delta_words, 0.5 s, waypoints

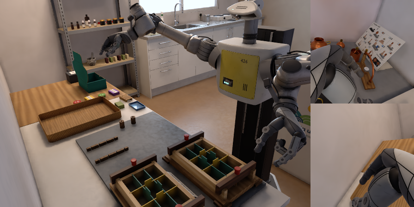R -253 246 1087, -54 58 -61, -75 0 66, 17, tips 15 27 134, 16 74 135, 7 47 80, -11 43 71. L 282 415 505, -70 64 -31, -41 0 91, 32, tips 13 -18 134, 16 -84 135, 7 -48 81, -11 -43 71. Base. Camera 1449, -3 43 90, 100 6 0

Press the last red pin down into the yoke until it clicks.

done
